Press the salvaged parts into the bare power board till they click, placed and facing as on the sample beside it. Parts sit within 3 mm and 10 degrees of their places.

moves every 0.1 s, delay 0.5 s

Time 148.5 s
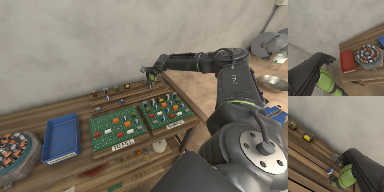C545 R512631414500600500459500591022t515521624i515572625m506543574r490540566l479539560e573556341 L362558248500600501567500425096t515512623i521394624m504394625r487393622l472396602e401520157 E458543

R499503498t500503500i500496500
R499507498
R499509498t500503500i500496500
R500507499t500503501i500496500
R500505499i500496500
R500502499t500503500i500496500
Rt499505500i500496500
Rt499505500i500496500
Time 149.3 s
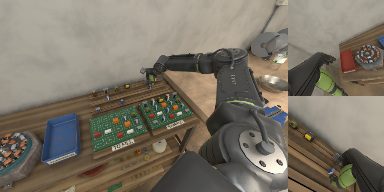C545 R512632413500600500459500591019t515523624i515570625m506543574r490540566l479539560e572557341 L362558248500600501567500425096t515512623i521394624m504394625r487393622l472396602e401520157 E458543

Ri500495500
R501498499t500504500i500495500
R501495499t500505500i500495500
R500489498t500505500i500495500
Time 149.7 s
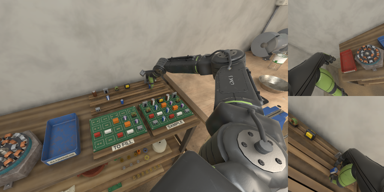C545 R511635413500600500459500591014t516526625i515566625m506543574r490540566l479539560e571558341 L362558248500600501567500425096t515512623i521394624m504394625r487393622l472396602e401520157 E458543

R498481495t500503499i500496499
R496474490t501508497i502491497m500500498r500500498l500501498
R491473481t502513495i503486494m500500497r500500497l500500497
R486477472t502515495m500500497l501500497
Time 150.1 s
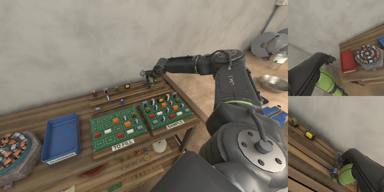C545 R511635413500600500459500591006t515531625i515561626m506543574r490540566l479539560e571558342 L362558248500600501567500425096t515512623i521394624m504394625r487393622l472396602e401520157 E458543

R482485463t502515495i502486495m500500497r500500497l501501497
R479492458m500500497r500500497l501501498
R478497455m500500497l500500498e500495499
R477499455t502514496m500500497r500500497l500500498e498496501
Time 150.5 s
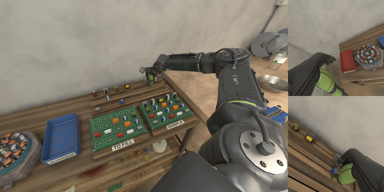C545 R510628411500600500459500591004t515532625i516559626m506543574r490540565l479539559e574556340 L362558248500600501567500425096t515512623i521394624m504394625r487393622l472396602e401520157 E458543

R477499455e494500503
R477499455m500500497r500501497l500501498e493497504
R477500455
R477499455m500500497r499501498l500501498
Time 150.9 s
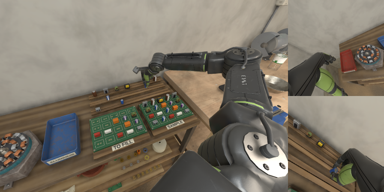C545 R503622397500600500459500591002t515533624i517558625m506544570r491540561l479540555e578555338 L362558248500600501567500425096t515512623i521394624m504394625r487393622l472396602e401520157 E458543

R478499455
R478499454
R477499454m500501499r500502499l500501499e471494511
R477501455e465493511
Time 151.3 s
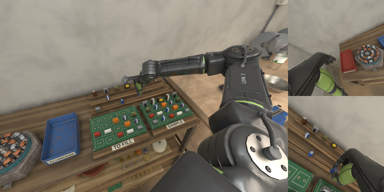C545 R494621377500600500459500591003t515533624i516558625m506544566r491540559l479540553e576553339 L362557248500600501567500425096t515512623i521394624m504394625r487393622l472396602e401520157 E458543

R479505457499500500500e461499509
R481510460e461502508
R484513468
R489516476
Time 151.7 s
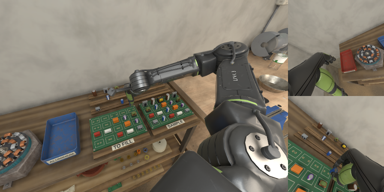C545 R484621358501600500459500591003t515533624i516558625m506544564r490541557l478541551e568552343 L362557248500600501567500425096t515512623i521394624m504394625r487393622l472396602e401520157 E458543

R495514486
R499508494
R500503499
hold
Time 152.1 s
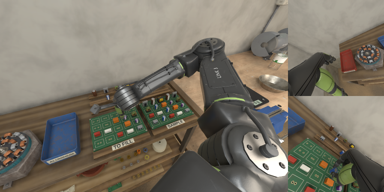C545 R475623340501600500459501591003t515533624i516558625m506545563r490543556l478542551e552551347 L362557248500600501567500425096t515512623i521394624m504394625r487393622l472396602e402520157 E458543

hold
hold
Rt504514496
R502499500
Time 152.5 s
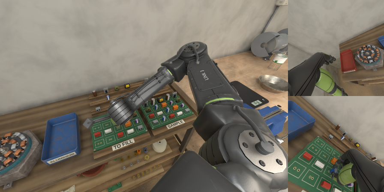C545 R472629333501600500460501591003t515533624i516558625m506545563r490543556l478542551e544554348 L362558248500600501567500425096t515512623i521394624m504394625r487393622l472396602e402520157 E458543

hold
R502499501
hold
Rt501514496
hold
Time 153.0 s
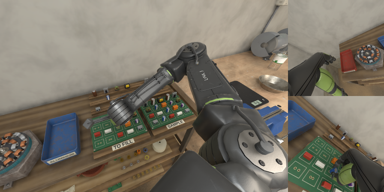C545 R472629333501600499459501591003t515533624i516558625m506545563r490543556l478542551e543555348 L362558248500600501567500425096t515512623i521394624m504394625r487393622l472396602e402520157 E458543

hold
R501500499501498499500
R500502499501496497500
R500503499
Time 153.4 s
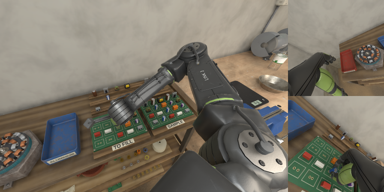C545 R472629333501600499459501591003t517533624i516558625m506545563r490543556l478542551e544555348 L362558248500600501567500425096t515512623i521394624m504394625r487393622l472396602e401520157 E458543

R501503500
R502504500
R502505500
hold
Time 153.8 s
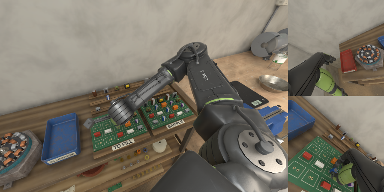C545 R472630333502600500458501591003t517533624i516558626m506545563r490543556l478542551e544555348 L362558248500600501567500425096t515512623i521394624m504394625r487393622l472396602e401520157 E458543

hold
hold
R502504501499502500500t502523491i504477490m500500501r500500501l500500501
R502504501499503500500t503534484i506467482
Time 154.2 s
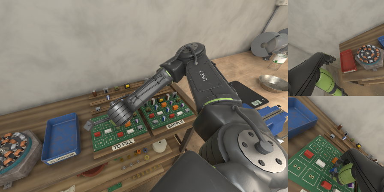C545 R472631333504600500456501590003t517533624i516558625m506545563r490543556l478542551e543555348 L362558248500600501567500425096t515512623i521394624m504394625r487393622l472396602e402520157 E458543

R503506500t504535483i507467481
R503508500i507466481m500500499r500500499
R503510500499501499500
R503511500
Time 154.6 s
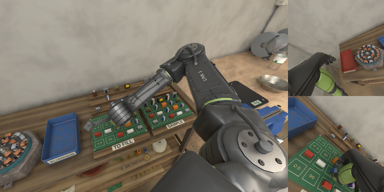C545 R472631334504600501456501590003t516533624i516558625m506545563r490543556l478542551e542555348 L362558248500600501567500425096t515512623i521394624m504394625r487393622l472396602e401520158 E458543

R503512500
R503512500
hold
hold
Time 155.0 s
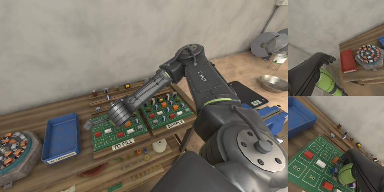C544 R472632334503600500458501591001t516535624i516558625m506545564r490543557l478542551e542556348 L362558248500600501567500425096t515512623i521394624m504394625r487393622l472396602e401520158 E458543

R503507501
R503504501e499497500
R503503501
hold
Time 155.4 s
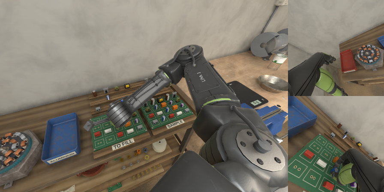C544 R471633334503600500459502591001t516535624i516558625m507545563r490543556l478542551e541557349 L362558248500600501567501425096t515512623i521394624m504394625r487393622l472396602e401520158 E458543

hold
hold
R503503499500500501500t503527489i505474488
R503503498501500502500t500510497i501491497
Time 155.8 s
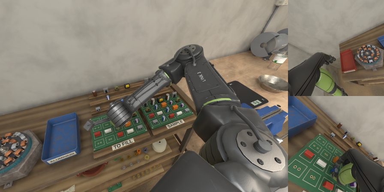C544 R472632334504600499459502591002t516534624i516557625m507545563r490543556l478542551e541556348 L362557248500600501567501425096t515512623i521394624m504394625r487393622l472396602e401520158 E458543

Rt500499500i500501500
R503502499t500497500i500503500
R503501500t500495500i500504500
R502498500t500490500i500509500m500499505r500500503l501498503
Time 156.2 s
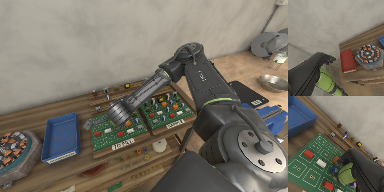C545 R472632334504600499459502591002t516534624i516558625m507545563r490543556l478542551e541555348 L362557248500600501567501425096t515512623i521394624m504394625r487393622l472396602e402520158 E458543

R501493500t499492500i499509499m500499504r500499504l500499503
R501489500t499496500i499506500m500499508r500498507l500499504
R500483504i500501500m500500506r500499504
R499480511i500499500m500500503r500500504
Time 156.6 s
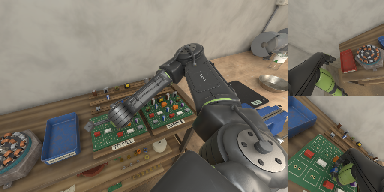C545 R472633333502600500459501591006t516532624i516561626m507545563r490543556l478542551e542556348 L362557248500600501567500425096t515512623i521394624m504394625r487393622l472396602e402520157 E458543

R497483521i500499500m500500502r500500502l500500502
R496489531m500500502r500500502
R494495541r500500502e510495499
R493498548500500501500m500500502r500499502l501499503e507496499
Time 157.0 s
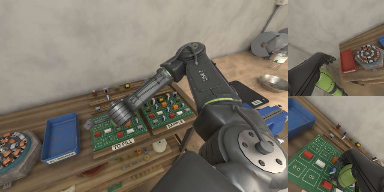C545 R472630333502600500459501591017t515524624i515570625m507543569r490541562l478541555e543555348 L362557248500600501567500425096t515512623i521394624m504394625r487393622l472396602e402520157 E458543

R492499550e504498500
R492499550e499500500
R492499550
R492499550
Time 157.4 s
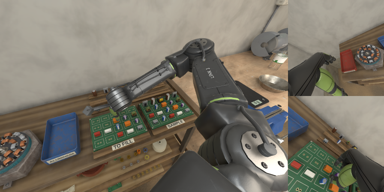C545 R470624344502600500459501591017t515524624i515569625m507543572r490541564l478540557e547551347 L362557248500600501567500425096t515512623i521394624m504394625r487393622l472396602e402520157 E458543

R492497550
R492500550
R492501549500500501500e480504501
R492503548e477505500
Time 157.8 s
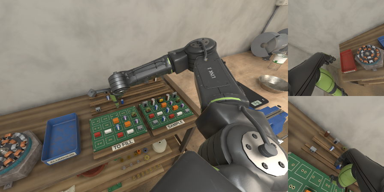C545 R466624365501600499459501591016t515524624i515569625m507543574r490540566l479539560e549550347 L362558248500600501567500425096t515512623i521394624m504394625r487393622l472396602e401520157 E458543

R493507542
R494512534
R496510524
R499508514
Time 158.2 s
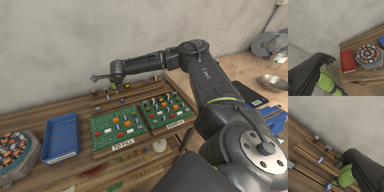C545 R461624387501600499459501591016t515524624i515569625m507543574r490540566l479539560e544552347 L362557248500600501567501425096t515512623i521394624m504394625r487393622l472396602e402520157 E458543

R500504506
hold
hold
hold
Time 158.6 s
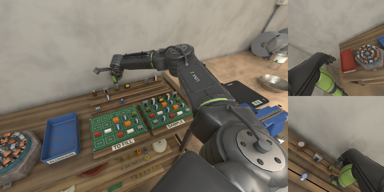C545 R458627405500600499459501591016t515525624i515569625m507543574r490540566l479539560e534556347 L362557247500600501567500425096t515512623i521394624m504394625r487393622l472396602e402520157 E458543

hold
R501503499500501500500t500504500i500495500
R501508499
R500511499t500504500i500495500
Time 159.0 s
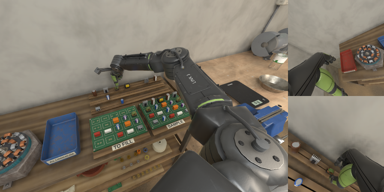C545 R458629407500600499459501591016t515525624i515569625m507543574r490540566l479539560e531559347 L362557247500600501567500425096t515512623i521394624m504394625r487393622l472396602e402520157 E458543

R500510500t500504500i500495500
R501507500i500495500
R502503500t500503500i500494500
Rt500503500i501494500
Rt500504500i501494500
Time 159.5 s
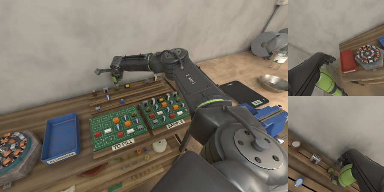C545 R458631407500600499460501591012t515527624i515566626m507543574r490540566l479539560e530560347 L362557247500600501567500425096t515512623i521394624m504394625r487393622l472396602e402520157 E458543

R501499499t500504500i500497500
Rt500502499i500495498
R501495499t501507498i502490496m500501498r500500498l500500498
R501490498t502512496i503485494m500500497r500500497
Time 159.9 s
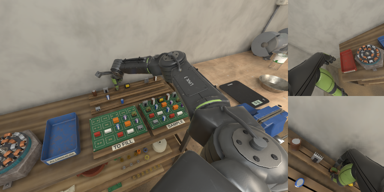C545 R457634408500600499460501591005t515531624i515560626m507543574r490540566l479539560e529562346 L362557247500600501567500425096t515512623i521394624m504394625r487393622l472396602e402520157 E458543

R500482495t501514496m500500497l501500497
R500476489t501515495i502486495m500500497r500500497e506484501 Le500498501
R497477478m500500497r500500497l501501497
R495483468m500500497r500500497
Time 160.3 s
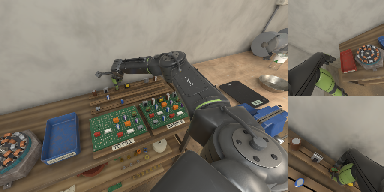C545 R457634408500600499460501591002t515533625i516558626m507543574r490540566l479539560e529562346 L362557247500600501567500425096t515512623i521394624m504394625r487393622l472396602e402520157 E458543

R494492459t502513496m500500497r500500497l500500498
R493496453t503513496m500500497r500500497l500500498
R493499450e501493500
R492499450m500500497r500501498l500501498e498491499
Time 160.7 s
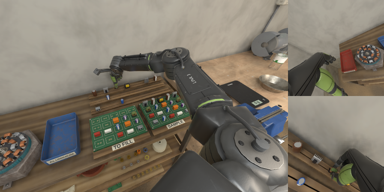C545 R457628405500600499460501591001t515533624i517556625m507543570r490540563l479539557e532557347 L362557247500600501567500425096t515512623i521394624m504394625r487393622l472396602e402520157 E458543

R492499449
R492500448
R492498449m500501498r499501499l500501498
R493500449
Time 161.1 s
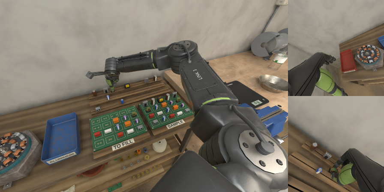C545 R455624389500600500460501591001t514534624i516556626m507544567r491540560l479540554e536553347 L362557247500600501567500425096t515512623i521394624m504394625r487393622l472396602e402520157 E458543

R492501450e479498497
R492502451r500501499e476498496
R494507456e477503496
R495511463e478507496
